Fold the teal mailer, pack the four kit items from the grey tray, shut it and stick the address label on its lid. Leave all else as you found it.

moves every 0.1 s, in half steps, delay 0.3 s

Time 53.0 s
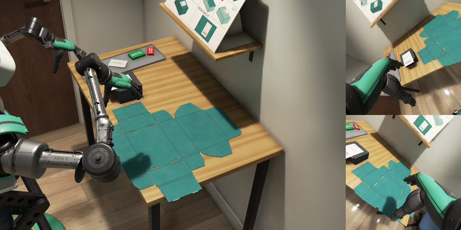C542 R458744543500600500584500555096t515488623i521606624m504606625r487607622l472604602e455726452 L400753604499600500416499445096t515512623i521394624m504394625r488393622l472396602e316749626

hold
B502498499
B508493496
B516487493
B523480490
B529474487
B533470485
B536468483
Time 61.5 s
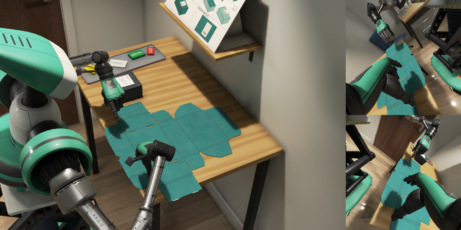C542 R481791507497600506458493591096t515488623i521606624m504606625r487607622l472604602e471766406 L443791580503600494452507587071t515512623i515395624m506457575r490460569l479462563e353766608

Ri495500500m501442464r502439474l505451500 Lr500500499
Rm502457455r502445453l507438474
Ri498500500m502481466r504471452l505457454 Ll500499499
Rm501496486r502495472l503486462
Rm500498493r500499491l501500481
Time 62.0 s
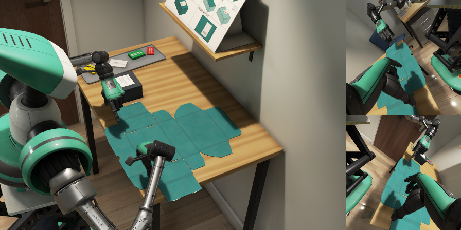C542 R481791507497600506458493591073t515488623i516604624m505548593r489546597l475553601e471766406 L443791580503600494452507587072t515512623i515395624m506457574r490460566l479462561e353766608

Rm500500495r500500495l501501493
Rt500501500i500499500 Lt500499500i500504501
R500508500t500506502i500494502 L500506500t500494502i500512502
R500516500t500512501i500489501 L500516500t500489501i500517497
R498522501t500514500i500485498 L500522500t500486500i500514494
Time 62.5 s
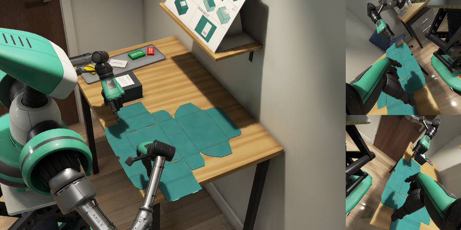C542 R481791507497600506458493591071t515488623i515605624m506544574r490540567l479539560e471766406 L443791580503600494452507587071t515512623i515396624m506457574r490460566l478461560e353766608

R498522501t500511498i500488496 L500524500t500489498i500511488
R500522500t500509493i500490489 L500524500t500491493i500504492
R500522500t500511486i500492488 L500522500t500489486i500504492
R500524500t500509485i499496492 L500522500t501490489i500501500
R500524500t500504491i500497493 L500522500t500495501i501506497m500500499r500500499l501500499
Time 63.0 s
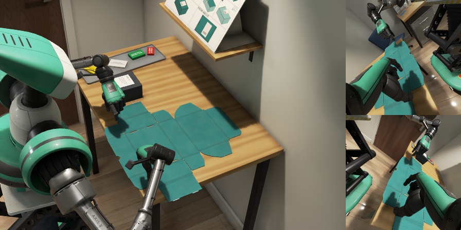C542 R480796507497600506458493591044t515506622i516585620m506544574r490540566l479539560e470767406 L443796580503600494452507587042t515495622i515418614m506457574r490460566l478461560e352767607

R500522500t499501499i500498498 L500522500t499502501i500502496m500499500r500500501
R499522498t500499501i500500499 L498522501t499500497i500499500m500500501r500500501
R499522498t500501499i500500499 L500524500t500496495i500501502m500500499r500500499l500500499
R500522500 L500522500t500500496i500500499m500501500r500500499l500500501
R500522500 L500522500t500500501i500502499l500500501
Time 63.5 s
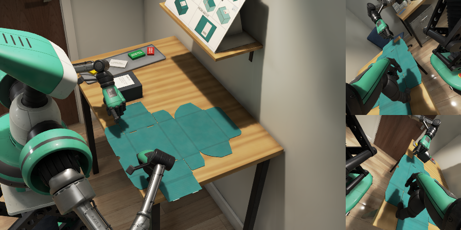C542 R480802507497600506458493591033t515514610i515579610m506544574r490540566l479539560e468768405 L443802580503600494452507587033t515487614i515421610m506456574r490460566l479461559e351769606

R500524500 L499522498t500497501i501504498m500500498r500500498l500500499
R500516500 L499516498t500500498i500498500m500499500r500500501l501500500
Lt500498499i500502499m500500499r500499500l500500499
Lt500495498i500505498m500500497r500499498l500500498
Lt500492499i501509498r500500497l500500497
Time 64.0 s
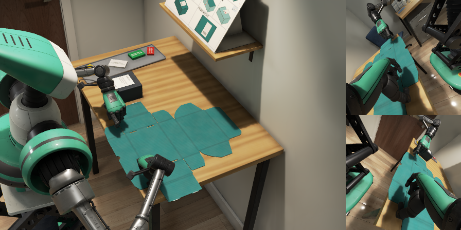C542 R480808507497600506458493591031t515515608i516579608m506544574r490540566l479539560e466770405 L443808580503600494452507587028t515483611i516424610m506456573r490460565l479461559e351770604

Lt501502497i500497498m500500499r500501500l501500500
Li499493500m500500504r500500502l500500502
R500500500 Lt500506499r500500502l500500502
Lr500500502l500500502
hold
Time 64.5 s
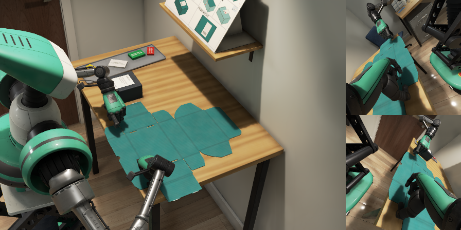C542 R480808507497600506458493591031t515515608i516579608m506544574r490540566l479539560e466770405 L443808580503600494452507587027t516482608i516424608m506457572r490460564l479461558e351770604

hold
R503508496500498500500 L502506499
R504518496 L503516496500498500500
R503524496 L502522495
R502526499 L498526496
R500526500 L499526498
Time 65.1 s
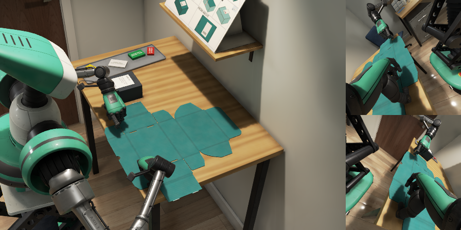C542 R481810506497600506457493590031t515515608i516579608m506544574r490540566l479539560e466770405 L443810580503600494451507587031t516485608i516421608m506456574r490460566l479461560e351771604

R500524500 L500526500
R500516500 L501516502
hold
L500510500
Rt501498501 Lt500501501
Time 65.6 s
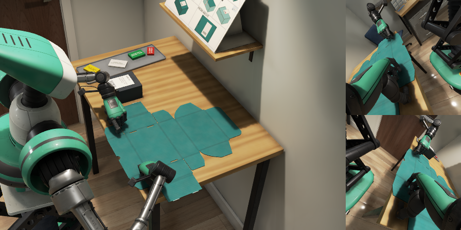C542 R481815506497600506457493590031t515516607i516579608m506544574r490540566l479539560e465771406 L443815580504600494451507587030t516484607i516421608m506456574r490460566l479461560e350772603

R499510503 Lt500502501
R496506509 L504508491
R491502518 L510504484
R489502523 L512504478
R490502521t501499501 L510504479
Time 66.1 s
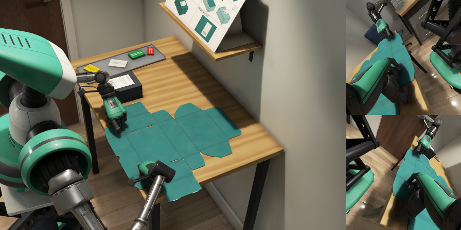C542 R481815506498600506457494590032t515515607i516579608m506544574r490540566l479539560e465772406 L443815579503600495451506587031t516485607i516421608m506456574r490460566l479461560e351772603

R491496513 L505498484
R492490511t500502500 L504492487
R495486507t500504499 L504488491t500496499
R495480507t499506498 L503482492t500494498
R493474508t499507497 L504474489t499493497
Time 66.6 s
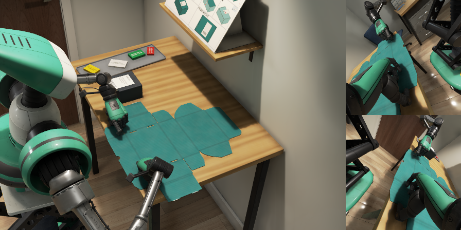C542 R479814510497600505457494590037t517510610i516579608m506544574r490540566l479539560e466773409 L445814576503600495451506587036t516490609i516421608m506456574r490460566l479461560e353773603

R492470511t498508497 L504470485t499492497
R490468516t498509496 L506468481t499491496
R488468520t498510496 L509468478t499490496
R484470526t498510495 L512472471t499490495
R481474530t498510495 L512476467t498490495
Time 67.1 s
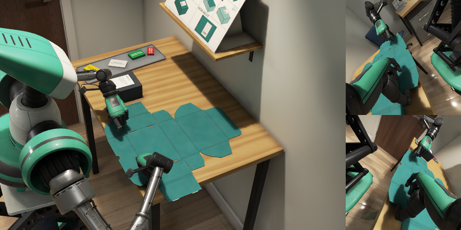C542 R479807511498600506458494590036t517510610i516579608m506544574r490540566l479539560e468772409 L446807575503600495451506587036t516490610i516421608m506456574r490460566l479461560e354772604

R481482534t498509496 L515484463
R484490535 L520492463t500494497
R484496535 L520498463t500498499
R487496531t500499501 L517498471t501500500
R500488504t500496502 L503490496t501502501
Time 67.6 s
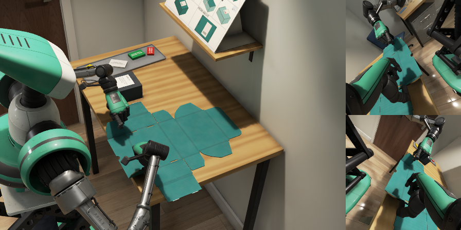C542 R475799518498600506457494590024t515523604i516579608m506544574r490540566l479539560e471774416 L449799568503600495451506587023t515477604i516421608m506456574r490460566l479461560e359773605

R512482476t500495502 L488484524t500503502
R522496455t500495502 L477496543t500506503
R525520447 L472520550t500506503
R522544455t500497501 L475544544
R515554472 L486556530
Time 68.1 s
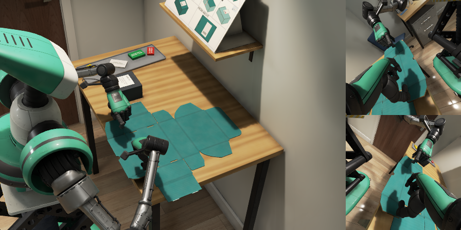C542 R476797516497600506457493590029t515518606i516579608m506544574r490540566l479539560e472773414 L448797570503600494451507587027t515481606i516421608m506456574r490460566l479461560e358772606

R501548502 L503548501
R487530527 L513528473
R482496536 L518496464
R481470534 L518470464
R480462539504500500500 L520462461496500497500
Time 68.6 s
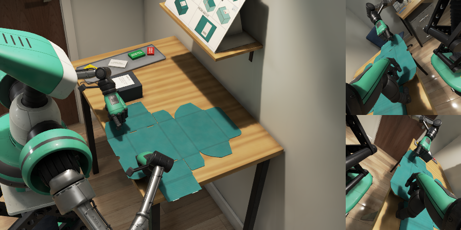C542 R478808513496600506457493590032t515515607i516579608m506544574r490540566l479539560e468773410 L447808573503600494451507587031t516485608i516421608m506456574r490460566l479461560e354773604

R475468544508500503500 L524468454493500495500
R475480548515500508500 L526480449485500492500
R475492548523500511500 L524492450478500488500
R478510540526500512500t501501501 L520510459475500486500t500500499
R484524530526500512500 L515524468477500485500
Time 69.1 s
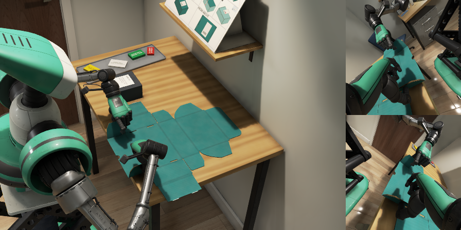C542 R473801523494599512458487590032t515515607i516579608m506544574r490540566l479539560e470778419 L452801563506599488451513586031t516485608i516421608m506456574r490460566l479461560e361777603

R490534521518500509500t501501500 L510536479481500489500
R495538512512500505500 L505540488487500493500
R496536506 L503538496
R498532501 L502530499
R500518500t500499500 L500518500
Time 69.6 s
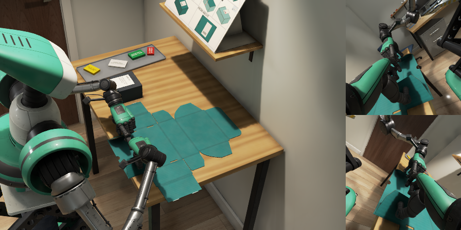C542 R468807531486594530459467585031t516516608i516579608m506544574r490540566l479539560e463783419 L456807554516594471454534582031t516485607i516421608m506456574r490460566l479461560e359783595

R500508500
Lt500501501
hold
Rt499498501
R500492500 L500496500
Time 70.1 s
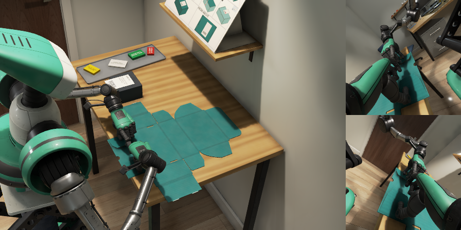C542 R468811531485594530459466585031t516516607i516579608m506544574r490540566l479539560e462784419 L456811554517594470454534582030t515484607i516421608m506456574r490460566l479461560e358784594

R503458496 L497460504
R508420489 L496420511t501502501e509488518
R520408474496500497500 L494408532505500502500t501501500
R539420462489500496500t500501500 L492420555510500506500
R567444460486500494500 L506444578513500509500t500499499
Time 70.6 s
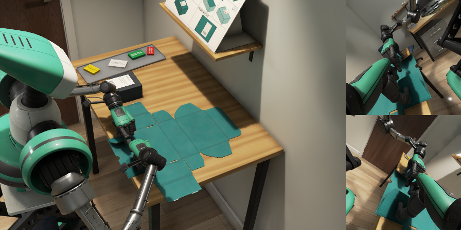C542 R469800530486594530460466585032t515514608i516579608m506544574r490540566l479539560e464782419 L456800556517594471454534582032t516486608i516421608m506456574r490460566l479461560e359783596

R586468466483500493500 L524468591514500511500
R599486484484500495500 L545486589513500509500
R603498504487500496500 L561496581513500507500
R603504518488500495500 L573504573512500505500
R601508523490500494500 L578508570509500504500
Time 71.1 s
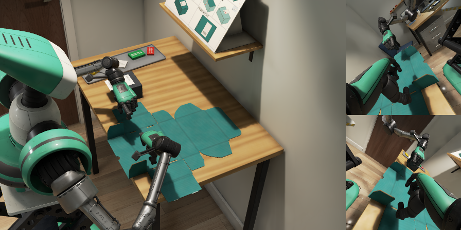C542 R487789522491598519458479588031t515515608i516579608m506544574r490540566l479539560e475774420 L460790576510598481452521585031t516485607i516421608m506456574r490460566l479461560e368775606

R600510526493500495500 L581508567509500504500
R600512526493500495500 L581510567511500504500
R598518525490500494500 L577518564511500504500
R588532523490500494500 L570534559511500504500
R557562516 L546564537
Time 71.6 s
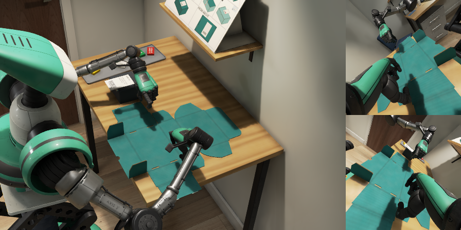C542 R518792528495599510457489590031t515515608i516579608m506544574r490540566l479539560e485770437 L482792597505599490452511587031t516485607i516421608m506456574r490460566l479461560e392770607

R523584506 L519584515
R504562500 L504562503
hold
R500500500 L499502498
hold
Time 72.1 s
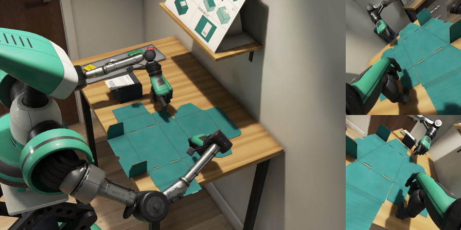C542 R528806530496600506457493590031t515515608i516579608m506544574r490540566l479539560e487769447 L490806604503600493452507587031t516485607i516421608m506456574r490460566l479461560e403769604

hold
hold
R498512496 L499512498
R497524495500502500500 L501526497
R498528496 L501532497
R500526500 L499528498
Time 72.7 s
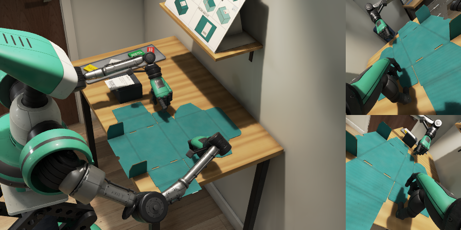C542 R528807530497600506457493590031t515515608i516579608m506544574r490540566l479539560e486769447 L490807604504600494451507587031t516485607i516421608m506456574r490460566l479461560e402770603

R500526500 L498528501
R500524500 L498526501
R500516500 L500514500
hold
hold
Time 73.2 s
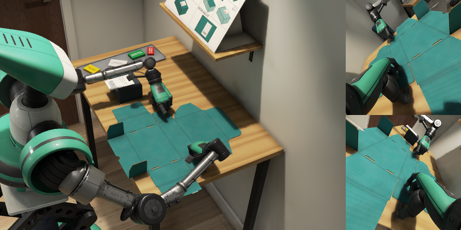C542 R528814530497600506458493591031t515515608i516579608m506544574r490540566l479539560e485771447 L490815603503600494451507587031t516485607i516421608m506456574r490460566l479461560e402772602

R496506509t501499500 L504508491t500501501
R491508518 L509508482
R487508522 L511510477
R488508522 L512508478
R490502516 L509502482t500500501
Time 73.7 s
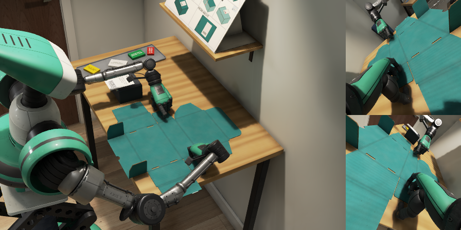C542 R527815530497600506458493591031t515515607i516579608m506544574r490540566l479539560e485772448 L490815602504600494451507587031t516485607i516421608m506456574r490460566l479461560e403772601

R493496513 L506496486t500498500
R494490510t501504499 L505492488t500496500
R494484510t500506499 L505486488t500494499
R492474511t499507498 L505476488t500493498
R489468514t499508497 L506468486t499492497
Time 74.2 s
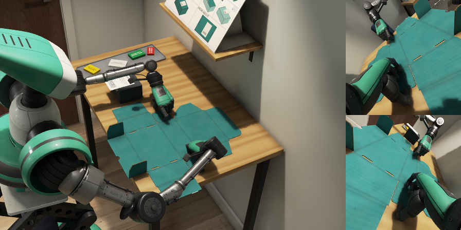C542 R526814533497600505458494591036t516511609i516579608m506544574r490540566l479539560e485772449 L492814600503600495451506587035t516489609i516421608m506456574r490460566l479461560e403772601

R488466520t499509496 L508466480t499491496
R485466523 L512466474
R483470529t498510496 L514470470t499490495
R481476534t498510495 L516474465t499489495
R479484538 L519482461t499490495
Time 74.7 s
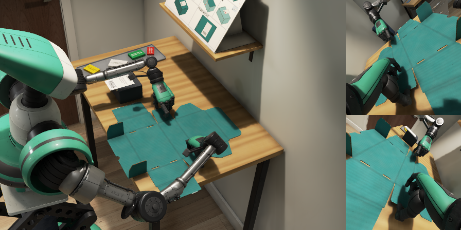C542 R526807534498600506459494591035t517511609i516579608m506544574r490540566l479539560e486770449 L492807599503600495451506587035t516490610i516421608m506456574r490460566l479461560e404770602

R480492539 L520492461
R482500540 L521502462
R485502532t500499501 L519504470t501501500
R498494505t500497502 L504494496t501504502
R513488478t500495502 L488488526t501505502
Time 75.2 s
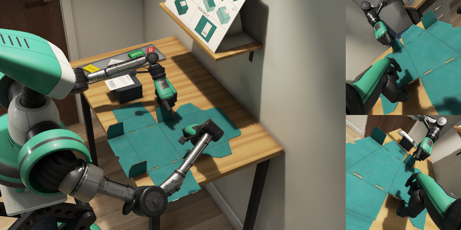C542 R521799541498600506458494591024t515522604i516579608m506544574r490540566l479539560e487768454 L496799591504600495451506587023t515477604i516421608m506456574r490460566l479461560e407769601

R525500456t501496502 L479498547t501505502
R525520447t501496502 L472518552t500504502
R521542453 L475542544t500504502
R514554470t500498501 L485556528
R501548502e494508501 L500550500
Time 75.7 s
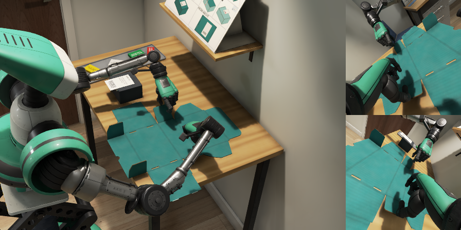C542 R524799538497600506458493591029t515518607i516579608m506544574r490540566l479539560e487768450 L494798596504600494451507587028t516482606i516421608m506456574r490460566l479461560e405769603

R487528527e498502514 L514528475
R480496537 L518496464
R480472535 L517472462
R479462538504500500500 L518462460496500497500
R476466546508500503500 L523466453491500496500
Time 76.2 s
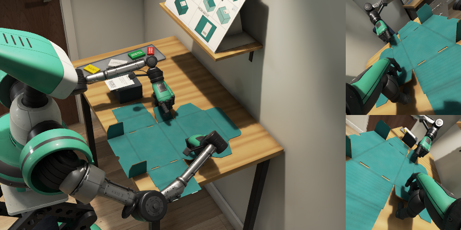C542 R524809536497600506458493590031t516515608i516579608m506544574r490540566l479539560e486770451 L494809597503600494452507587031t516485608i516421608m506456574r490460566l479461560e405771601

R475480548515500508500 L527478451485500492500
R476492550522500512500t500500499 L527492451478500488500
R478512540526500512500 L519512457476500488500t500499499
R482524531526500512500 L515526468478500487500
R489534519520500508500 L508536480483500488500
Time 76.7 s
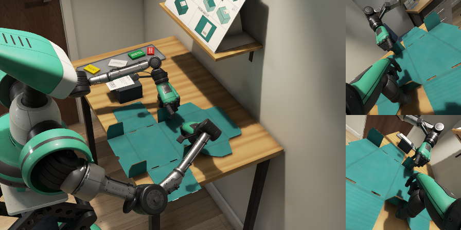C542 R518801549492598516459482589032t516515608i516579608m506544574r490540566l479539560e485771456 L500801584509598484452519586032t516486608i516421608m506456574r490460566l479461560e408773597

R495538512512500505500 L505538488487500493500
R498538505 L503536496
R499532503503500501500 L501532497t499500500
R500520500 L499520498
hold
